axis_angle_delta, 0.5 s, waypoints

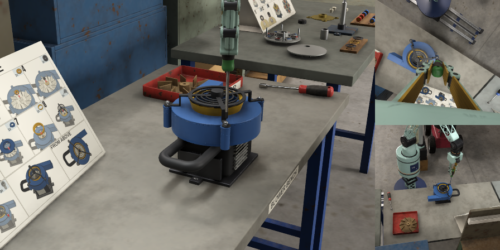R 709 69 327, 0 0 -100, 11 99 0, 30. Base. Camera 817 1106 603, -3 -92 -40, -100 3 0

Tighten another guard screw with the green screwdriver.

position: 0.1 0.0 -1.2; rotation: -0.07 0.21 -0.98 1.5; gripper: 0.0
base: 0.0 0.0 0.0
